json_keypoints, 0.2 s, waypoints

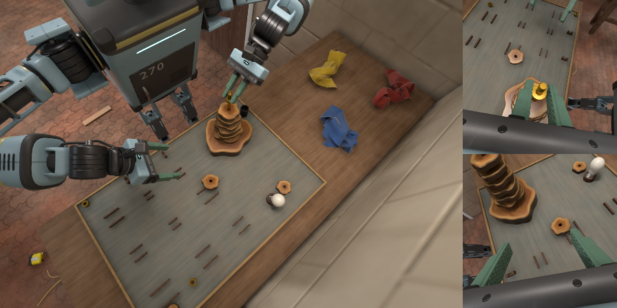R 423 -194 204, 18 68 -71, 97 -25 0, 87. L 391 60 266, 7 -70 -71, -99 -10 0, 21. Base. Camera 706 -228 794, -29 29 -91, 64 76 4
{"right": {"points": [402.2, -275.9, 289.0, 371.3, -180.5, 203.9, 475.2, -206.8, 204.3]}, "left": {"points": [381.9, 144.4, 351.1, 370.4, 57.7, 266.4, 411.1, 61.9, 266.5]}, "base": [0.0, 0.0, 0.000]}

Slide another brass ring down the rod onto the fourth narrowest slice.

{"right": {"points": [402.2, -275.8, 289.0, 371.3, -180.5, 203.9, 475.2, -206.8, 204.3]}, "left": {"points": [381.9, 144.4, 324.1, 380.8, 58.8, 239.4, 400.7, 60.9, 239.5]}, "base": [-0.1, 0.1, 0.000]}
